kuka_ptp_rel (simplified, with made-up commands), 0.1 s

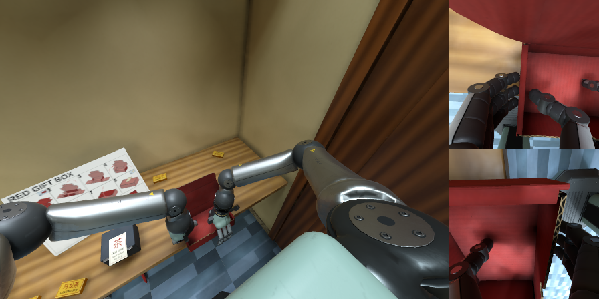R joints 62 47 -97 109 -59 -22 -39, 401 -169 798, 1 17 -99, -100 -4 -2, 95, tips 0 -58 145, 23 54 147, 0 54 147, -23 54 147. L joints 81 2 -114 97 -69 -28 -85, 446 -33 847, 27 1 -96, -1 -100 -1, 13, tips 0 16 139, 23 -15 147, 0 -14 148, -23 -14 148. Torso joints 814. Base. Camera 124 -42 1549, 64 -39 -66, -52 -86 0

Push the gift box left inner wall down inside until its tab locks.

R: PTP_REL {A1 0.04, A2 -0.02, A3 0.02, A4 0.02, A5 -0.06, A6 0.02, A7 0.06}
R: GRIP(80.4)
L: PTP_REL {A1 1.51, A2 -0.40, A3 0.43, A4 0.90, A5 -0.78, A6 1.29, A7 1.32}
L: GRIP(42.4)
L: SET_thumb({thumb_x 0.0, thumb_y 3.0, thumb_z 0.9})
L: SET_index({index_x 0.0, index_y -4.0, index_z -0.6})
L: SET_middle({middle_x 0.0, middle_y -5.8, middle_z -0.9})
L: SET_ring({ring_x 0.0, ring_y -5.9, ring_z -0.8})
SET_base({forward -0.1, left -0.2, turn_left -0.05})
